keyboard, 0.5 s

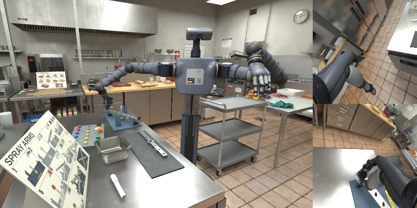R -422 408 1403, 0 100 0, 30 0 95, 20, tips 15 29 124, 24 65 125, 6 64 124, -10 42 56, -22 42 51. L 445 147 775, 0 100 0, 16 0 99, 96, tips 15 12 123, 21 -106 124, 4 -106 125, -13 -107 122, -28 -104 102. Base. Camera 1392, 0 26 97, 100 -1 0

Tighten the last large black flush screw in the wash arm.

R> a1 q2 z4 thumb -4 -17 4 index 1 10 3 middle 0 8 2 ring 0 -1 0
